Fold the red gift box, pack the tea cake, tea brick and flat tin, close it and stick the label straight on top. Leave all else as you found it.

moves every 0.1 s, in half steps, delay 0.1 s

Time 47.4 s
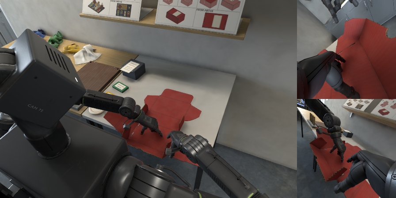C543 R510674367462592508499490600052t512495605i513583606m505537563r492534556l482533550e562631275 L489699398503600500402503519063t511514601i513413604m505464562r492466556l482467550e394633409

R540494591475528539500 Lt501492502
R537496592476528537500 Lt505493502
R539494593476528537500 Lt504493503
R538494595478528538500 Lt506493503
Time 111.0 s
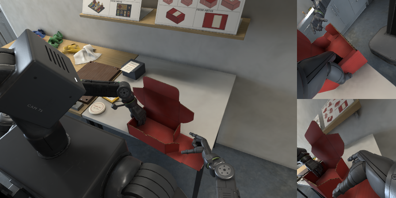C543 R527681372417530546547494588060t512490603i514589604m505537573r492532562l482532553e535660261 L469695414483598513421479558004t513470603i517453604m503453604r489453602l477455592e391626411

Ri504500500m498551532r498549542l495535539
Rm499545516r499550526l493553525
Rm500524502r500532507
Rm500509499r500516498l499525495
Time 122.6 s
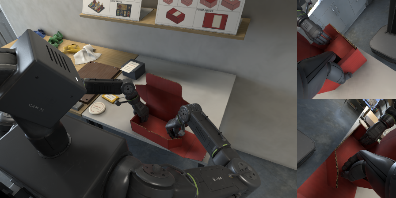C543 R515689390511599493418513556003t513531605i518547606m503547605r490548602l477549591e554642312 L473695420483598513422479559004t514469603i514452604m504452603r490453602l477455592e395627411

R509416484517510534500i499500499
R515446472511520534500
R521472459505528531500e514502421
R524484454503532532500
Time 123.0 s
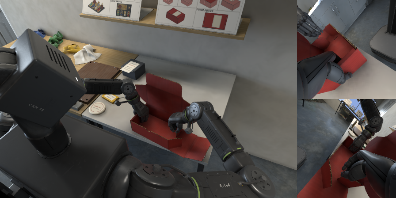C543 R516679387494600501422495563003t513531605i517547605m503547605r490548602l477549591e558639303 L473695420483598513422479559004t514469603i514453604m504452603r490453602l477455592e395627411

R524490452501534531500
R524492452501534531500
R524500454501536531500
R522508457501536531500
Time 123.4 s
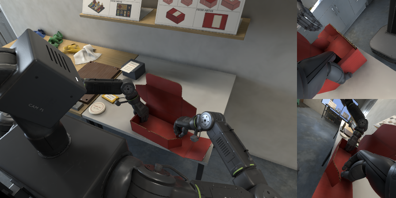C543 R520677380478597504437482575003t513531605i517547605m503547605r490548602l477549591e560639289 L473695420483598513422479559004t514469603i514453604m504452603r490453602l477455592e395627411

R517524468501534531500
R511538481499534530500
R506550492499534530500
R502552501500534529500
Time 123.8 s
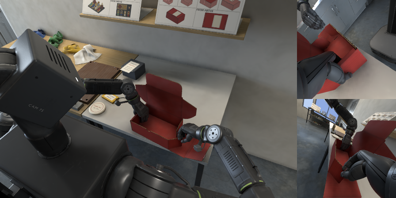C543 R522681376463593510455473585003t513531605i517547605m503547605r490548602l477549591e559639280 L473695420483598513422479559004t514469603i514453604m504452603r490453602l477455592e395627411

R497540512501530527500
R492524523501528522500
R488512530502524521500
R487506534501522518500
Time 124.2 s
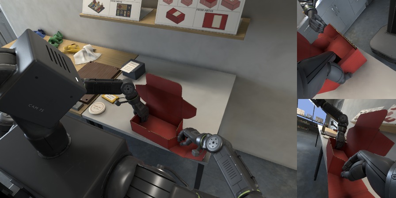C543 R521686378453587516473468591003t513531605i517547605m503547605r490548602l477549591e556643279 L473695420483598513422479559004t514469603i514453604m504452603r490453602l477455592e395627411

R486504531501522518500
R483502527501522518500
R480502524501520518500
R478502523502522519500
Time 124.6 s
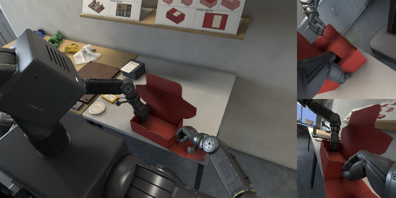C543 R518687383447582522486466593003t513531605i517547605m503547605r490548602l477549591e555646280 L473695420483598513422479559004t514469603i514453604m504452603r490453602l477455592e395627411

R472502522502526521500
R467504518502530525500e492510498
R484502497502528525500i501500501
R511502472503526523500i501501501
